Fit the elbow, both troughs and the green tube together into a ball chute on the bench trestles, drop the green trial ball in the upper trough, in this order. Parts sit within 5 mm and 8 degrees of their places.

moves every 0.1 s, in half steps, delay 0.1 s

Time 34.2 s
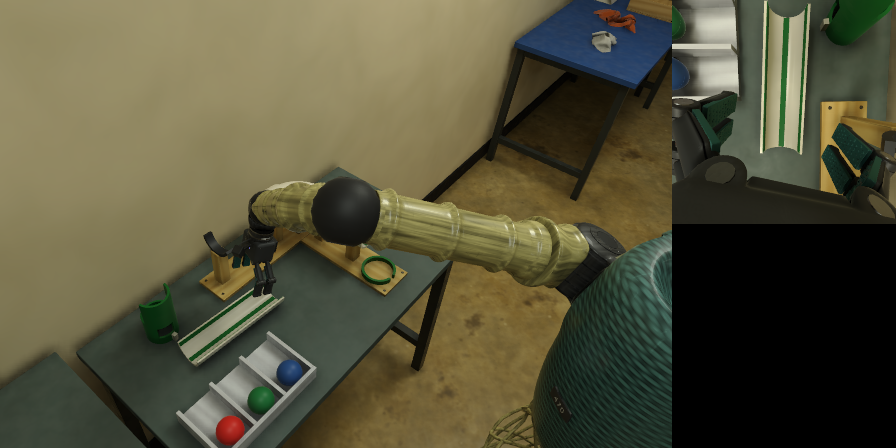C544 R452781482480596480442505581112e509650412

R461550457500478508500
R474536472502484507500
R487522485502492504500
R496508493
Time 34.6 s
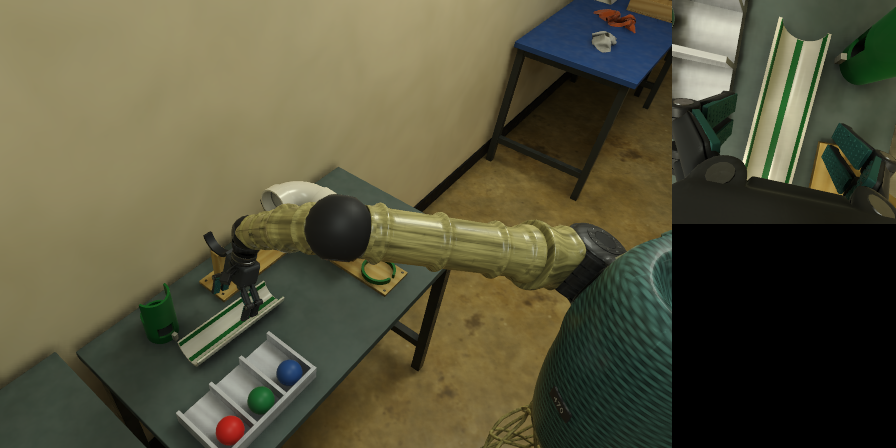C544 R442792472479595477428501569112e507658411

R500500497499500501500
hold
hold
hold
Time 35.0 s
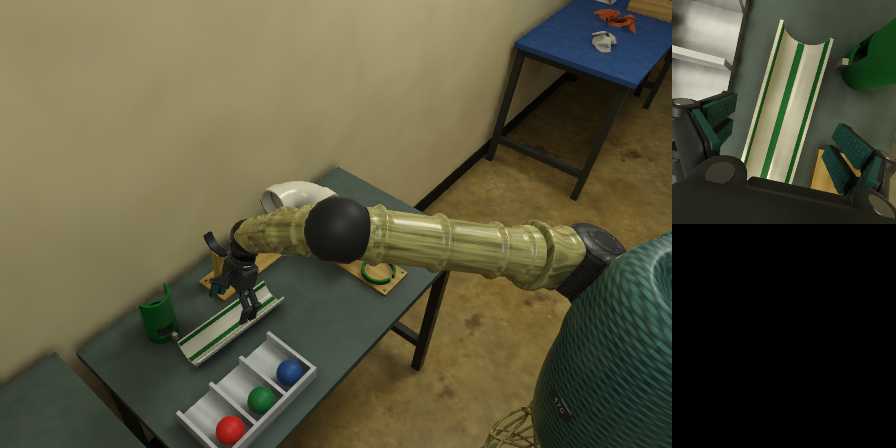C544 R442793471478595476427500568112e507658411

hold
R501500501
R500500503
hold
hold
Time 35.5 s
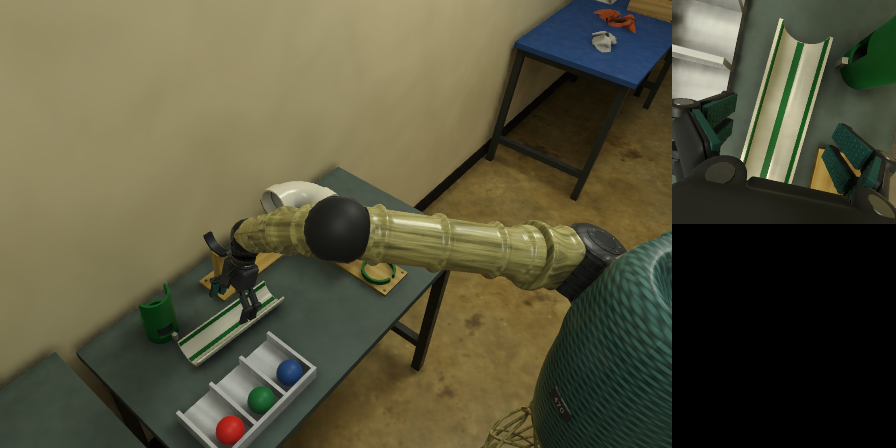C544 R441793471478595476427500569112e507658412

hold
R500504497
R498510496
R496520493
R494528492
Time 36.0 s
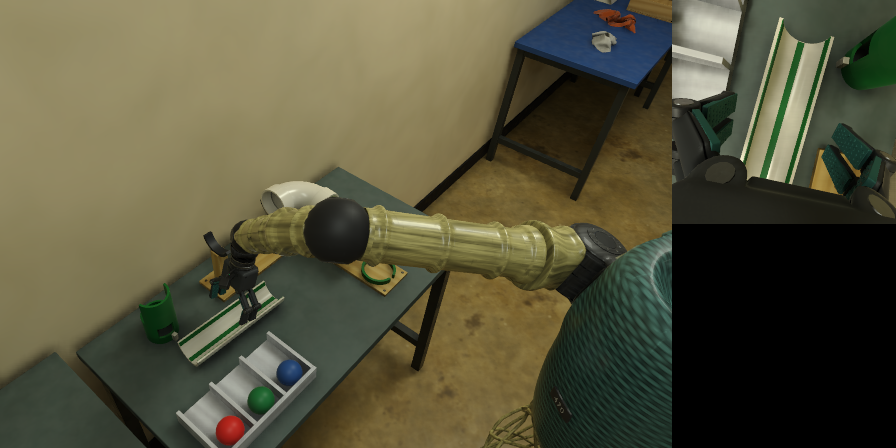C544 R441794471478595476427500569112e506659412

R493536490
R491540489
R491538489
R491530492
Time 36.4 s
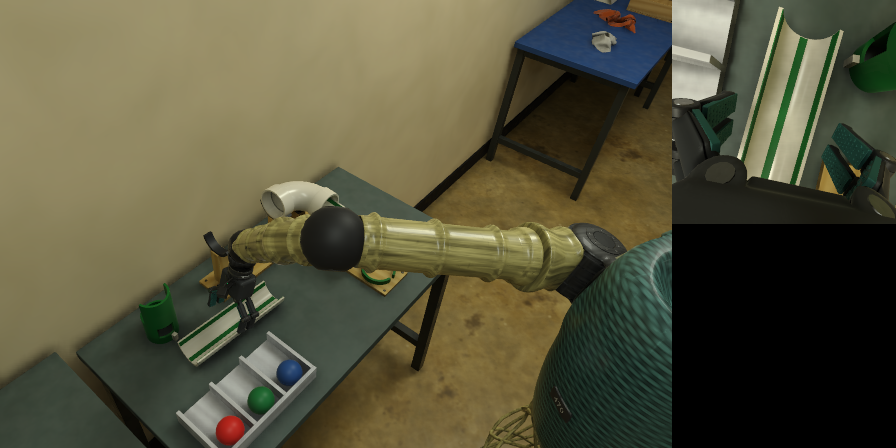C544 R440802469478595476427501568112e505665412

R497522494
R498512496
R497504497
hold
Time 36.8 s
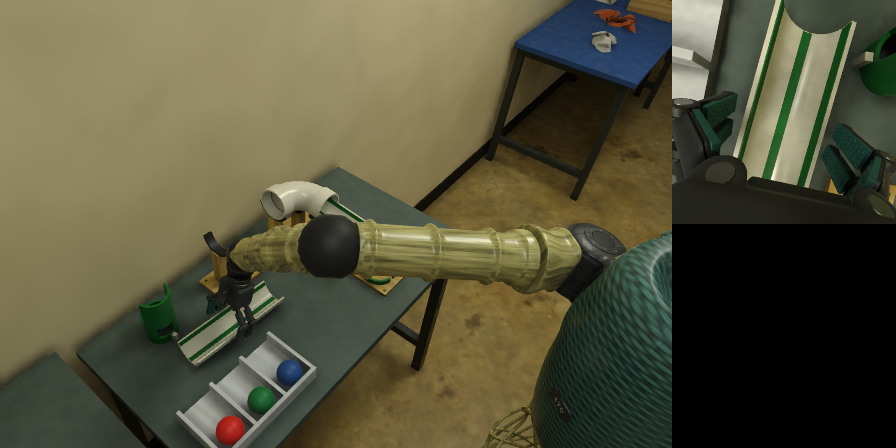C544 R438807468478595476427500569112e504669412

hold
R501498499500500500460
R501498499500500500460
R501498499500500500460
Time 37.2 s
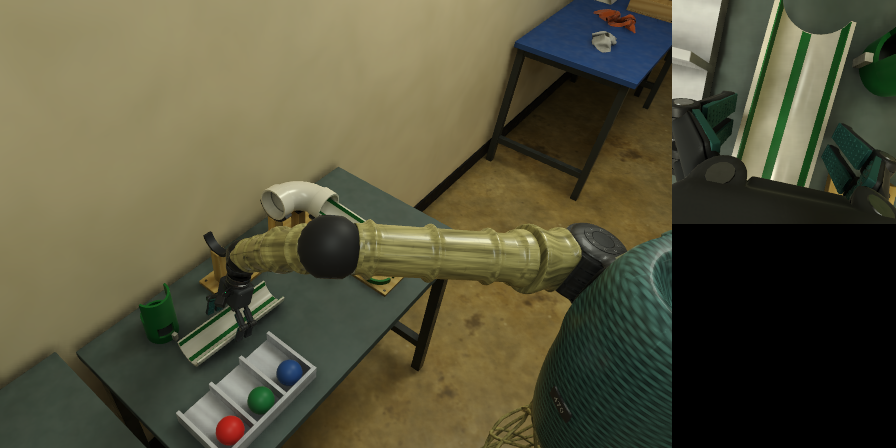C544 R438807467478595476427500569110e504670412

R500498500500500500460
R500498500500500500490
R500490500500500500490
R501478499500500500490
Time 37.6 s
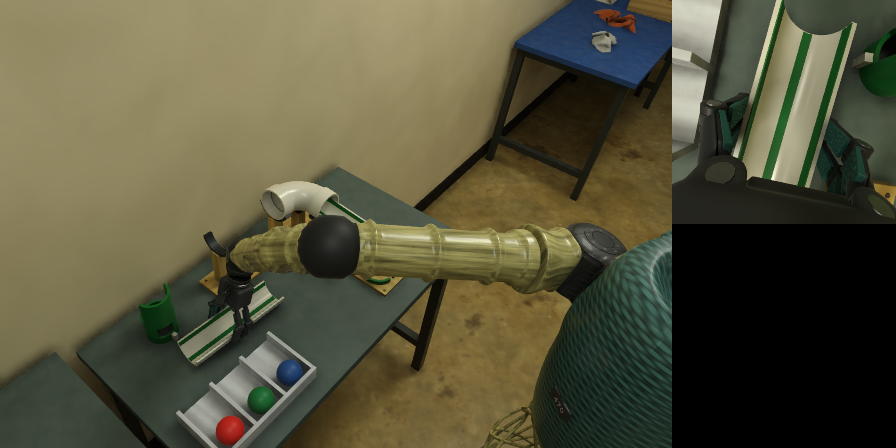C544 R438807467478595476427500569088e504670412

R501458499
R501444499
R503436500
R500440500
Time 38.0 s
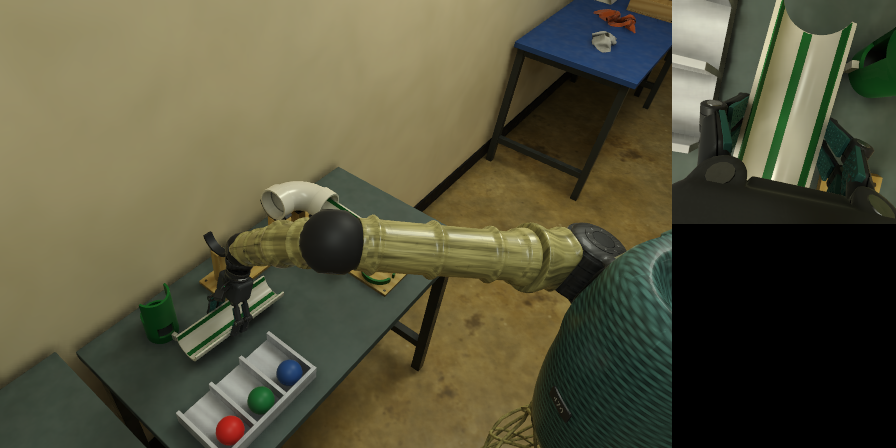C544 R438798468478595476427500569088e506662410

R500456500
R500472500
R501486499
hold
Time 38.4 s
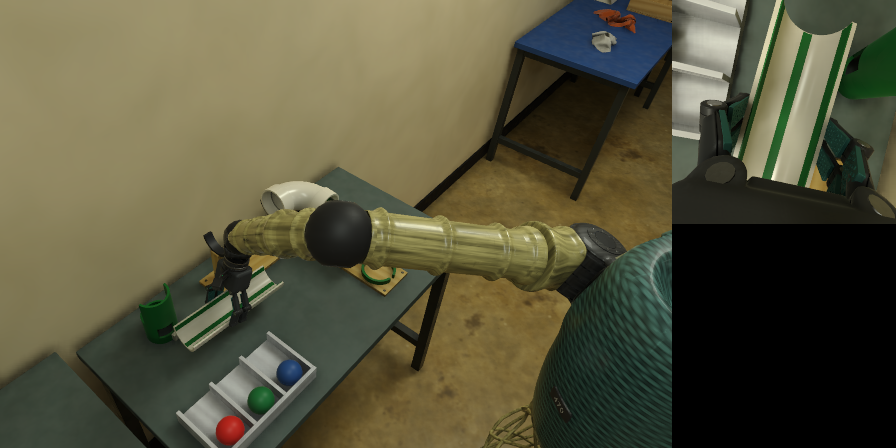C544 R438790468478595476427500569088e507658409

hold
R500486503501496501500
R500470506504492501500
R500444508506484503500
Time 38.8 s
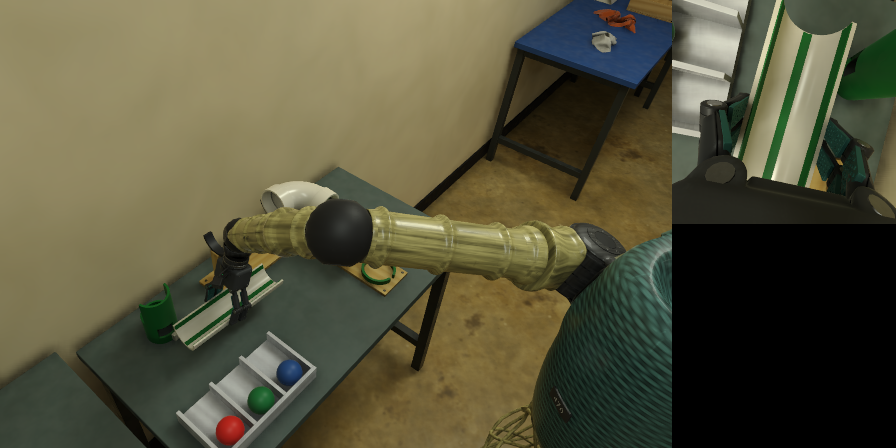C544 R438788468478595476426499567088e507657409

R502422510507478504500
R502406516510470504500
R502406521513462504500
R501422525516456504500
